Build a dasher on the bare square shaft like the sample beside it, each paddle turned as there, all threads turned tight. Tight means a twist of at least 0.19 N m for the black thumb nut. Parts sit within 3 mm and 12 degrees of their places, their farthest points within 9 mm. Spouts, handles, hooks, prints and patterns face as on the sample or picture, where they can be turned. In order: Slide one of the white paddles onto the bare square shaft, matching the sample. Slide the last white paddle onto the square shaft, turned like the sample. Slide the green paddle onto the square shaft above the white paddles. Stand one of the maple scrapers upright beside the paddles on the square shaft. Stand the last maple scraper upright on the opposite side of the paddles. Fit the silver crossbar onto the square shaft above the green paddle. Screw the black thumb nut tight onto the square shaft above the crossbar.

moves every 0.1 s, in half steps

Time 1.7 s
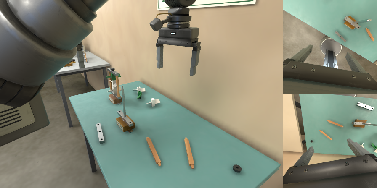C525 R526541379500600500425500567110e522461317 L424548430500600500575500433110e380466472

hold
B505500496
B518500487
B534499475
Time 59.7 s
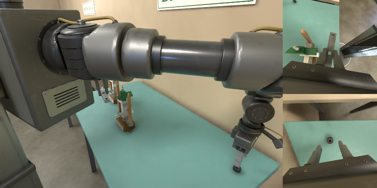C525 R585619357500600500427500432055e560518311 L457577419526577442409500459022e394513502

L594432549498484499500
L593458551501482498500
L570490538500486500500
L543508523
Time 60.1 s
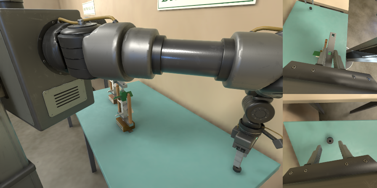C525 R585619357500600500427500432055e560518311 L474568428532577444413500450022e398505500

L517514511500496500500
L505510504501498498500
hold
hold
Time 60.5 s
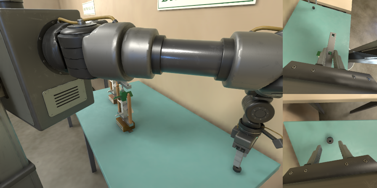C525 R585619357500600500427500432055e560518311 L476570429533577445414500448022e399507499

hold
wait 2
L498504499
L498508499
L498516499
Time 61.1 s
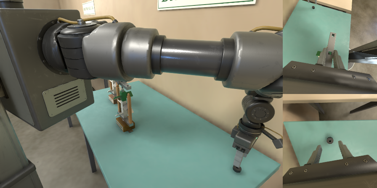C525 R585619357500600500427500432055e560518311 L476571429533577445414500449022e399507499

L500522500
L500526500
L500526500
L498526499
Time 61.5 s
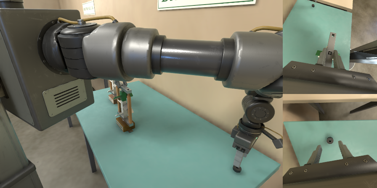C525 R585619357500600500427500432055e560518311 L476576429533576445414500449022e400511499

L498526499
L500520500
L499510502
L500504500
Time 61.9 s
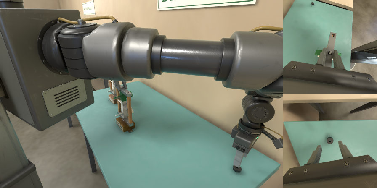C525 R585619357500600500427500432055e560518311 L476579429533577445414500449022e400514499

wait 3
L498498499500500500512
hold
hold
L499500502
hold
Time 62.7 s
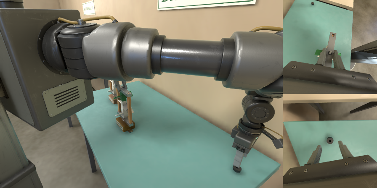C525 R585619357500600500427500432055e560518311 L476579429533577445414500448022e400514499

hold
hold
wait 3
R500504500500494500500 L494490507
R500510500500488500500 L489480517
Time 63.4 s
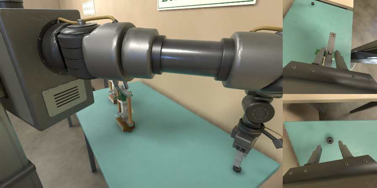C525 R585619357500600500427500431055e560518311 L476579429533577445414500449034e400514500

R500520500500478500500 L480464534
R498526499500472500500 L475456543e456462516
R498532501500474500500 L479462535e463464512
R498534499500482500500e503518511 L487478521
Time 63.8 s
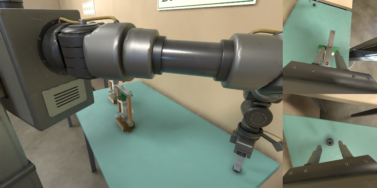C525 R585624357500600500439500421055e561520313 L472572436534576445414500448034e392508502

R502536501 L494492507
R502538501500496500484
R501526502
R498516499501500498500
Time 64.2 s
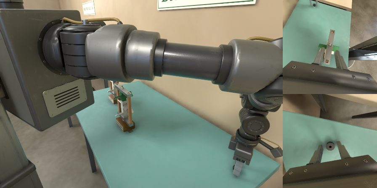C525 R585631357500600500443500418039e561523316 L471571437533577445414500448034e391507502

hold
L500500500
hold
R502500501500500500484
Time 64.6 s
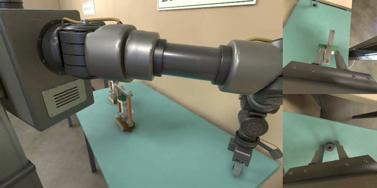C525 R585632357500600500442500418039e561523316 L471571437533577445414500449034e392507502

hold
hold
R498498501
hold
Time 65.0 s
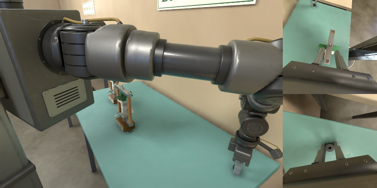C525 R585632357500600500442500418027e561523316 L471571437533577445414500449034e392507502

hold
R500500500500500500495
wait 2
R500490500 L493500508500496500500
R496478501500498500500 L485500523500492500500
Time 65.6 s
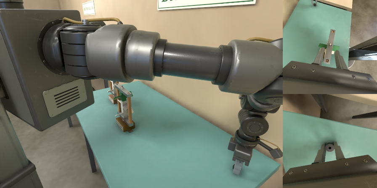C525 R585631357500600500442500418027e561523316 L471571438534577445415500447034e391507502

R484458510500490500500 L469500547500484500500
R465442521500480500500 L457498568502480501500
R437432542500464500500 L444498590502472501500
R414432558500450500500 L436498602502470501500
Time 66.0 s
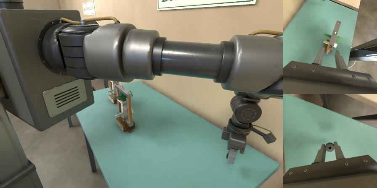C525 R577620363501600501457501410027e560520312 L462571452542577452424500435034e377507506

R400436568498440501500 L435500606500468500500e379502514
R395438573498436501500 L436500602498470499500e386496503
R392438574499434502500e515472561 L447500586498472499500e404500498
R390438574499434502500 L458500569498478499500
